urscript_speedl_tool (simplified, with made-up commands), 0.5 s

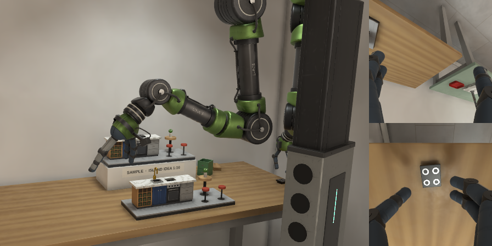R 489 506 1833, 0 100 -1, 54 -1 -84, 58, tips 0 -38 146, 12 37 147, -12 37 147. L -193 307 1106, -35 91 22, -54 0 -84, 126, tips 0 75 145, 12 -74 147, -12 -74 147. Base. Camera 580, 1 17 99, 100 -4 0

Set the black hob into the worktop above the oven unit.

right: speedl(in_tool([0.004, 0.002, 0.072, 0.02, -0.01, 0.02]), a=5)
right: rq_move(137)
right: set_thumb([0.000, 0.000, 0.000])
right: set_index([0.000, 0.000, 0.000])
right: set_middle([0.000, 0.000, 0.000])
left: speedl(in_tool([0.000, 0.000, 0.000, 0.00, 0.00, 0.00]), a=5)
left: rq_move(0)
left: set_thumb([0.000, 0.000, 0.000])
left: set_index([0.000, 0.000, 0.000])
left: set_middle([0.000, 0.000, 0.000])
set_base([0.000, 0.000, 0.000])
